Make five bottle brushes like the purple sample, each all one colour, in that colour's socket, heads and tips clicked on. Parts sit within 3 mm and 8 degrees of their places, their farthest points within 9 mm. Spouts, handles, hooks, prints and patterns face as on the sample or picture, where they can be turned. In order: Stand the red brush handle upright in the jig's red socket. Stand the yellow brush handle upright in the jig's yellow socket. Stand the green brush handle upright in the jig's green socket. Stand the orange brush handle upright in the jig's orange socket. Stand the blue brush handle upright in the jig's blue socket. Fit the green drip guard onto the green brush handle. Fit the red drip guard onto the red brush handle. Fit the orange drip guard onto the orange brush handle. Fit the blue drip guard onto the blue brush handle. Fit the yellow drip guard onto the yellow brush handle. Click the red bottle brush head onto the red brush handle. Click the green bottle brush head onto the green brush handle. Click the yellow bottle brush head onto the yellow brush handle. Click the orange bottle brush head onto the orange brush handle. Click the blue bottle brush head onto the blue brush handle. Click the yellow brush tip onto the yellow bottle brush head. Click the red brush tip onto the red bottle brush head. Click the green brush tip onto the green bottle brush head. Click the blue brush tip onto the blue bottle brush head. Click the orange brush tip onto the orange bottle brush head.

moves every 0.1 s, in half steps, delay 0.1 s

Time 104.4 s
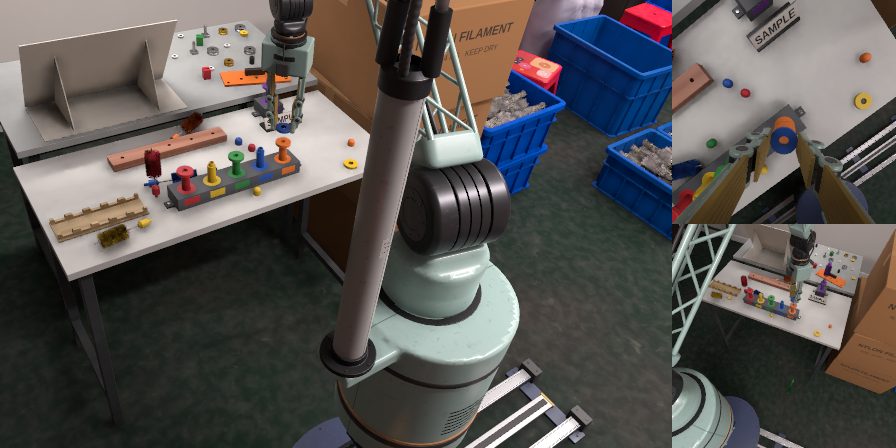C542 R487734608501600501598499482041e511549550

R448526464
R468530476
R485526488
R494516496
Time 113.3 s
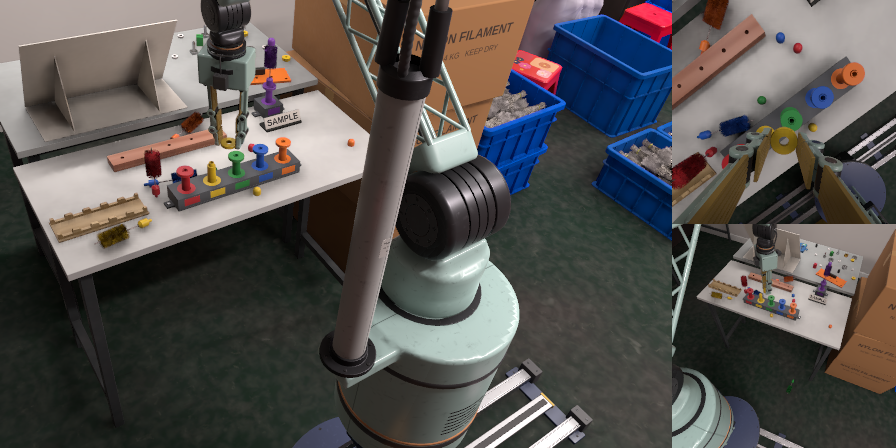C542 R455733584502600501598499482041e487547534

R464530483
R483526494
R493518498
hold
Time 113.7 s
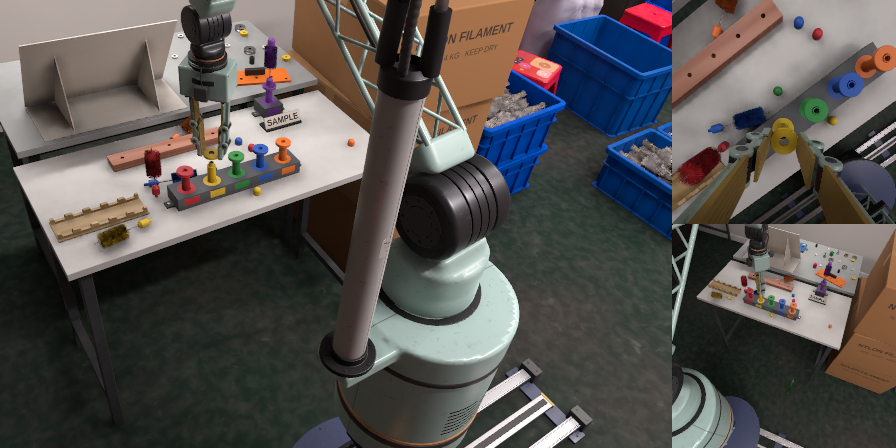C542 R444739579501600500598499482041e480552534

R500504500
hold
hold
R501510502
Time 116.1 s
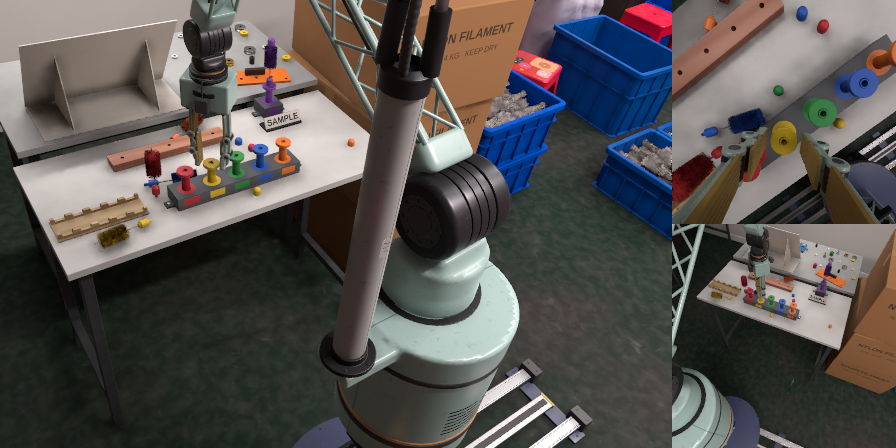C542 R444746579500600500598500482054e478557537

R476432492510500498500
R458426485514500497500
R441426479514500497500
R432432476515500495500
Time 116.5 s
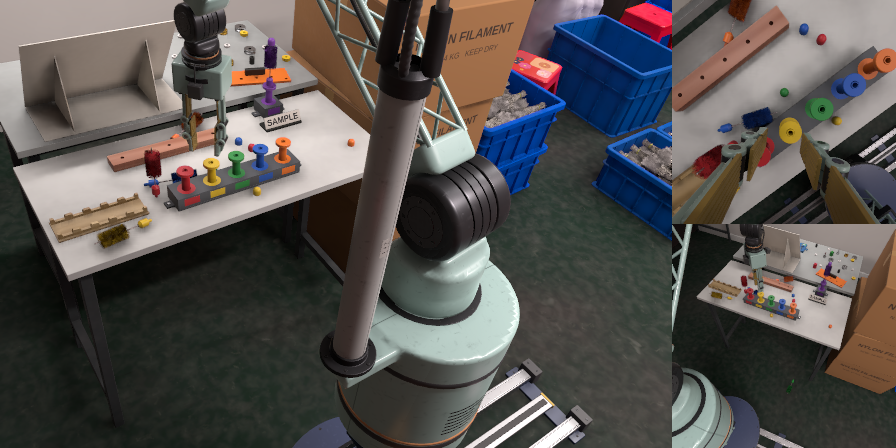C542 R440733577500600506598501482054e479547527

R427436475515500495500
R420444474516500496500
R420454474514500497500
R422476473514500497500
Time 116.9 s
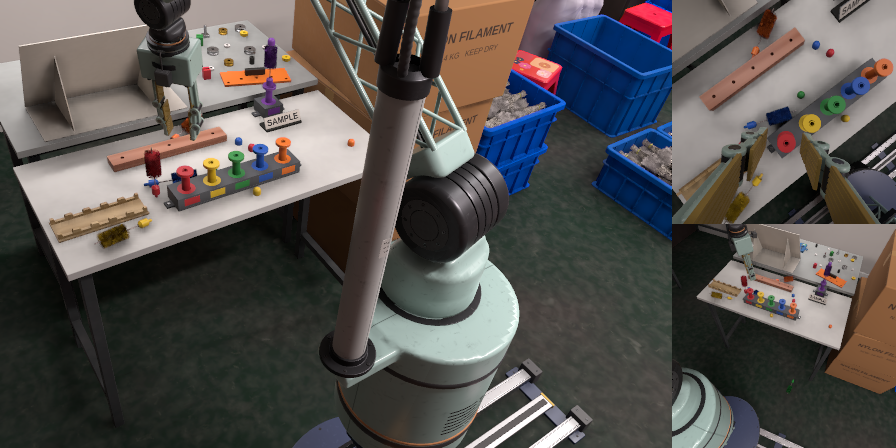C542 R425720572503599516598500482054e473540513

R430498477512500498500
R447516483508500499500
R468524488504498501500
R485522495503498503500
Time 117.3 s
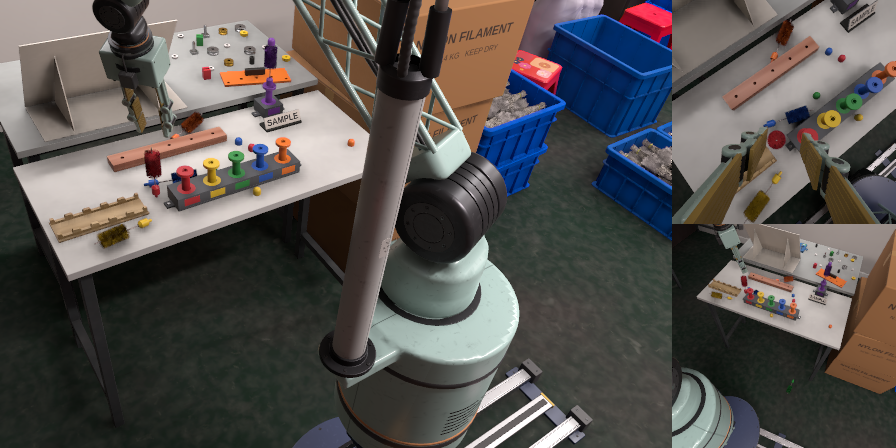C542 R411718567506597524598499481054e465542505

R495516498
R500506500501500502500
hold
hold
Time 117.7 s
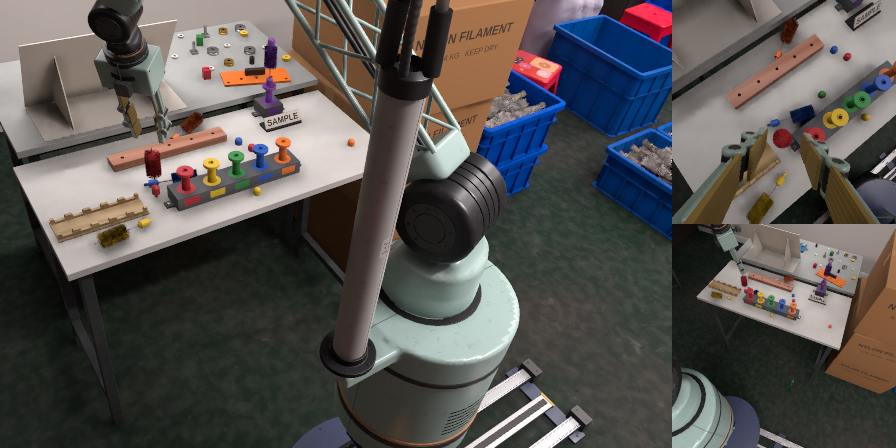C542 R409721567505596526598500482054e462544505

hold
R498520501500500500461
R498540501
R498552501
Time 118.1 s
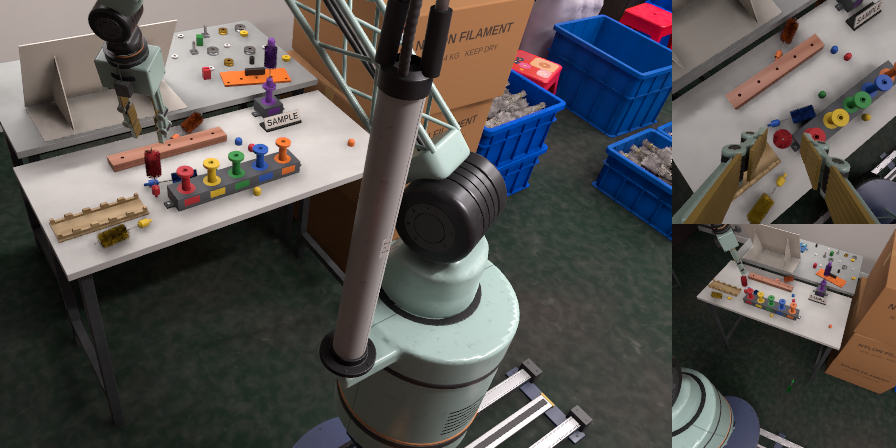C542 R409721567505597526598500482054e462545505

R500546500
R501530497
R500520500
hold
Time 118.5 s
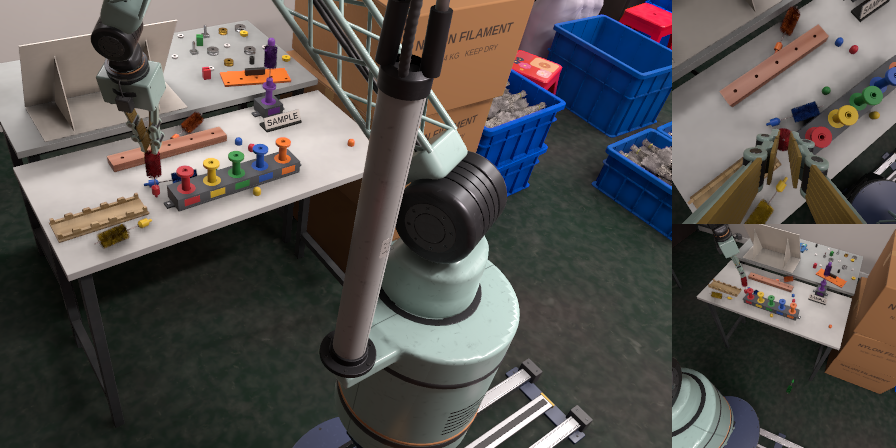C542 R409731567505597526598500482016e457551508

hold
R500500500
hold
R500500500500500500485
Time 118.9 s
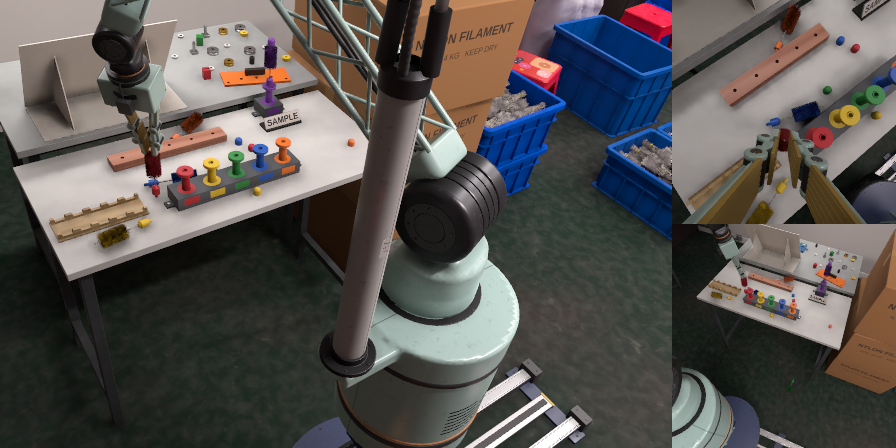C542 R409732567505597526598500482015e457551508

hold
R500500500
hold
hold
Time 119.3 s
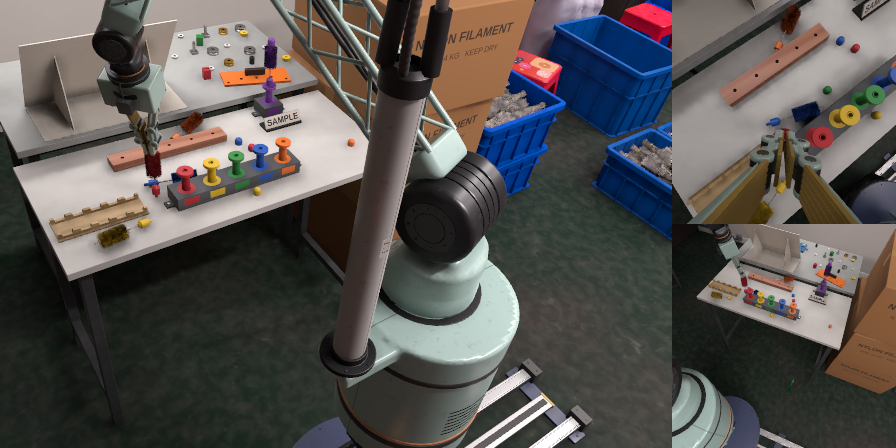C542 R409732567505597526598500482002e457551508

hold
hold
hold
hold
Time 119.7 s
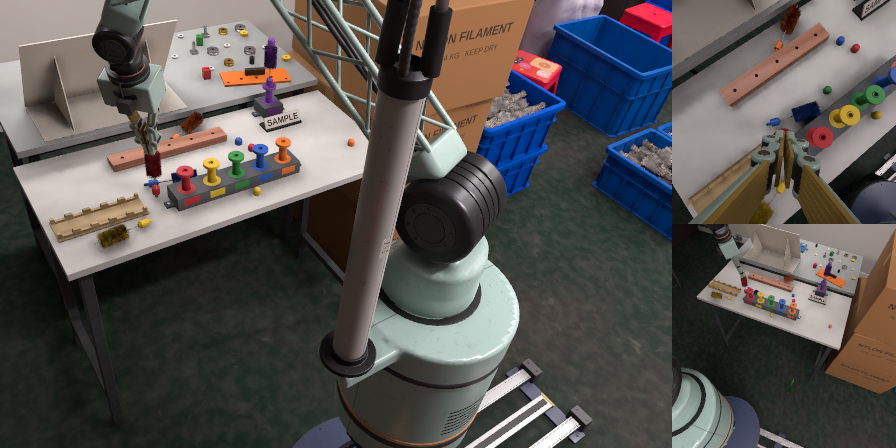C542 R409732567505597526598500482001e457551508

hold
R500484500
R500466500
R502442499
R506428500
R515414501
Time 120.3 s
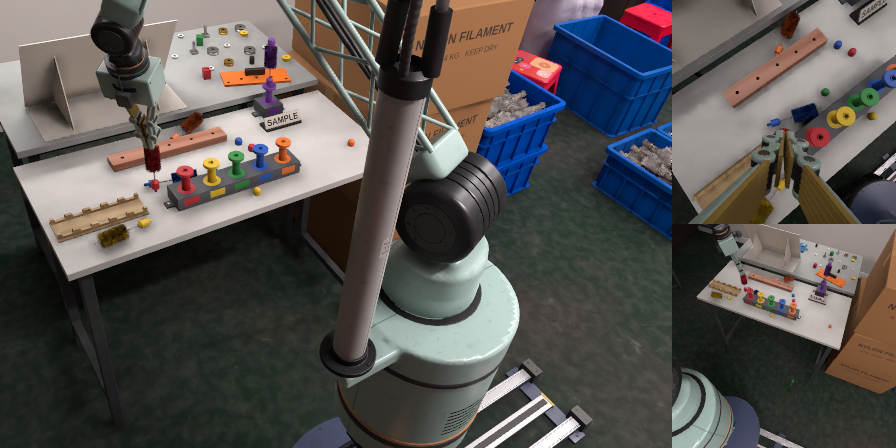C542 R409726567504596526598500482001e460547506

R527408499
R540412500
R553422500
R561446499
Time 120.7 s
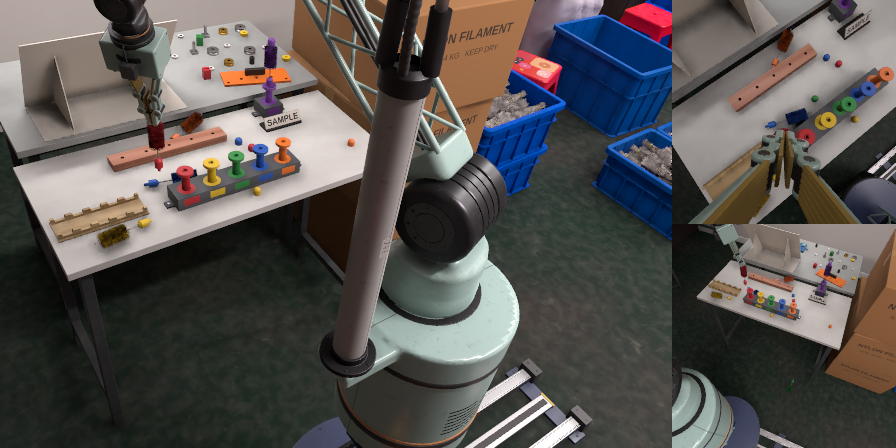C542 R414708567504596526598501482001e471535501

R566474499
R553502500
R538516499
R519520499
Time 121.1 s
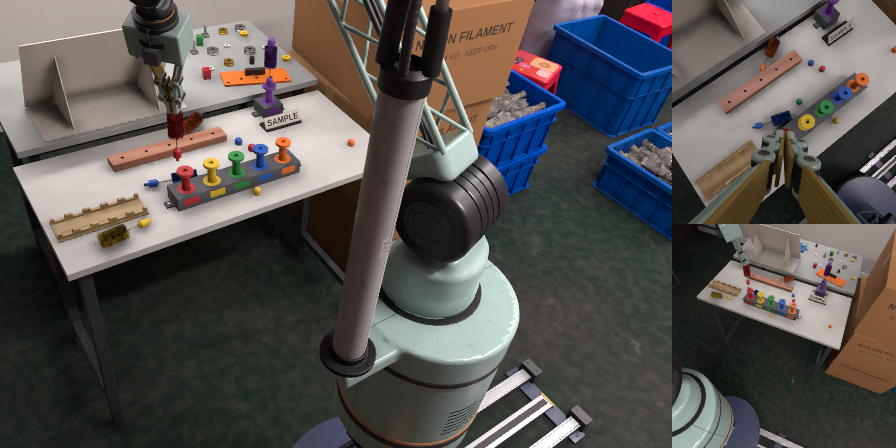C542 R426701567503597526598501482001e481527499

R507516502
hold
hold
hold
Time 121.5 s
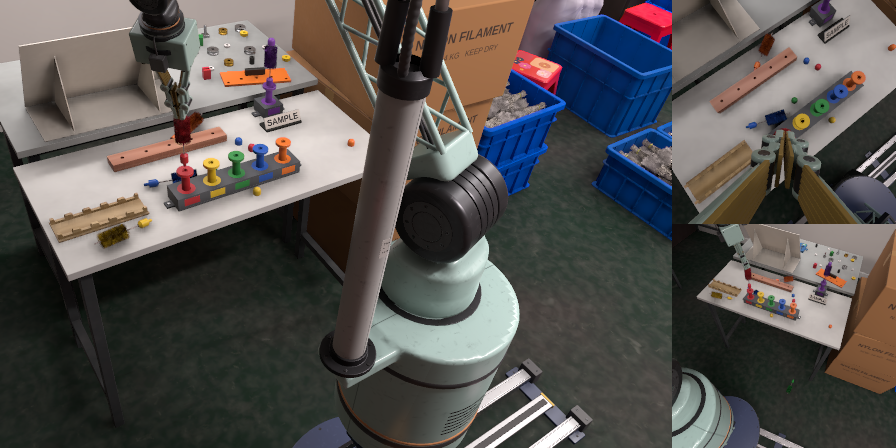C542 R429704567505597526598500482001e480528500

R500508500
R500518500
R500524500
R499522498
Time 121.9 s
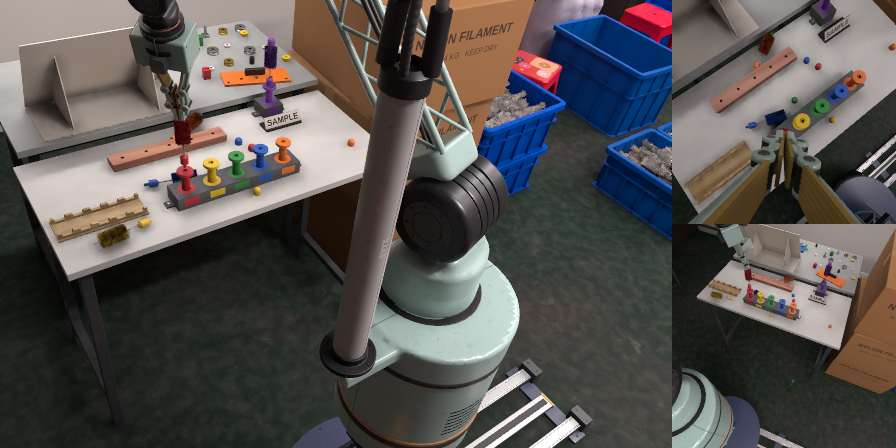C542 R429706567505597526598500482001e479529501

R499518498
R500514500
hold
R502504499
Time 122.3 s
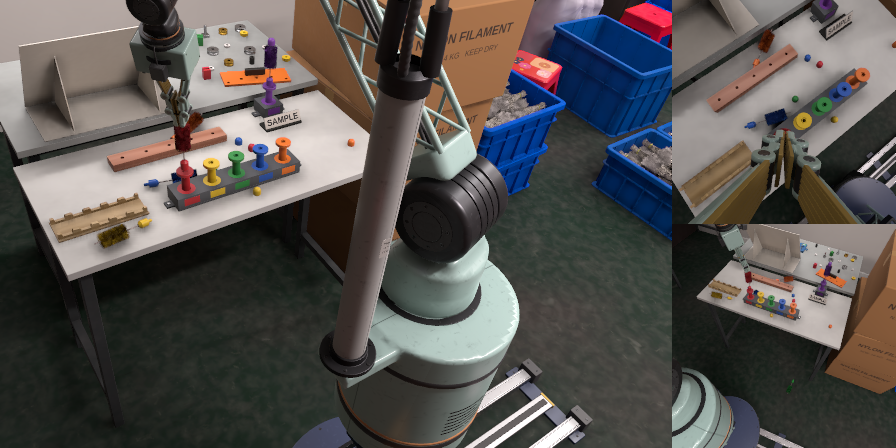C542 R429709566505596526598500482001e477531502

hold
R500502500
R500502500500500500500
R500508500
R500512500
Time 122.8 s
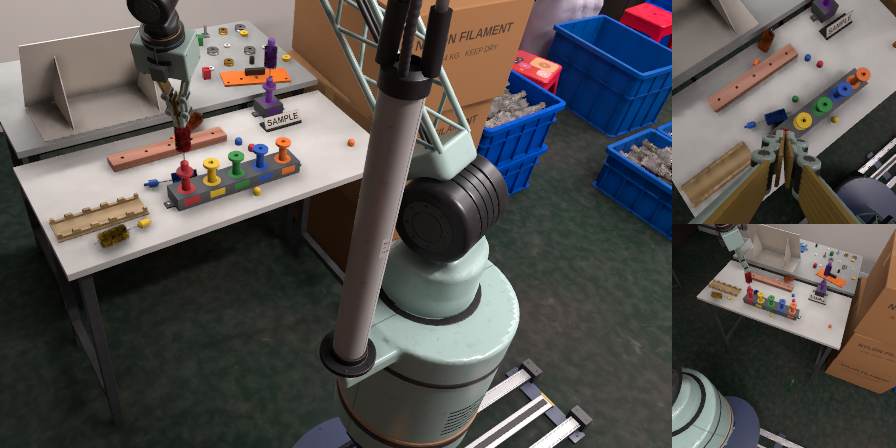C542 R429710566505596526598500482001e477531502

R500514500
hold
R500508500
hold
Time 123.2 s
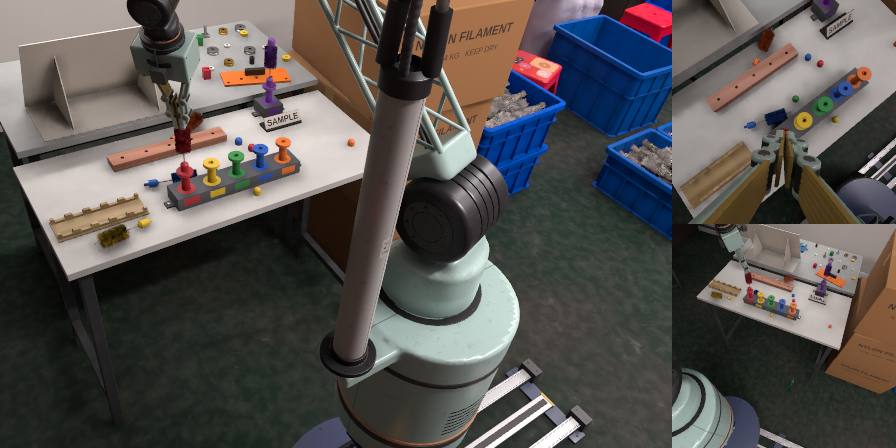C542 R429711566505596526598500482001e476532503

hold
R503498501
R503490501
hold
R500494500
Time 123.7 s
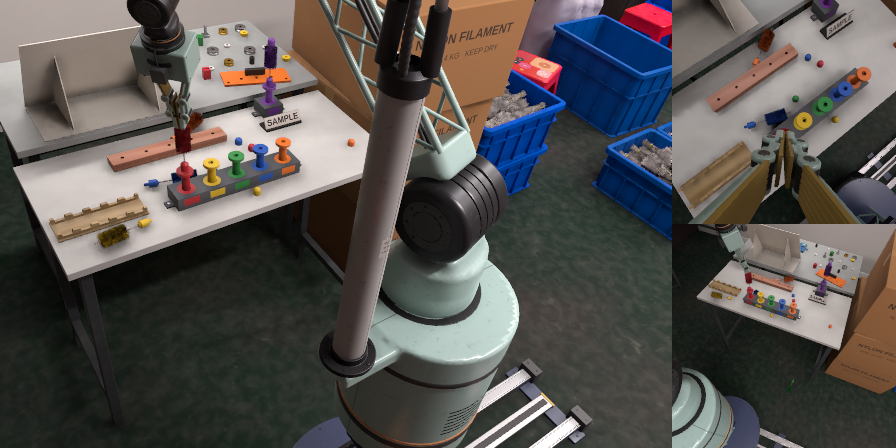C542 R429710566505596526598500482001e477531503

hold
hold
hold
hold
